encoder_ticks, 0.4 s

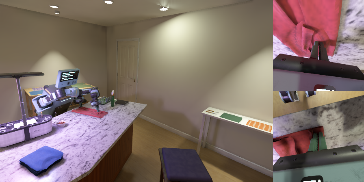R joints 151 6 -97 111 -66 70 -79, 347 72 29, 0 14 -99, 1 99 14, 6. L joints 135 15 -91 77 85 -80 38, 643 33 31, 34 -9 -94, 40 91 6, 5. Torso joints 310. Base. Camera 1608 -1334 727, -32 92 -25, 94 34 5
3772,2121,949,3316,1295,2842,1153,6,3580,2218,1010,2923,3014,1136,2486,5,310,0,0,2048

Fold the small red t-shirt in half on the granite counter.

3769,2146,946,3343,1288,2839,1155,7,3577,2193,1012,2919,3008,1133,2506,7,310,0,0,2048
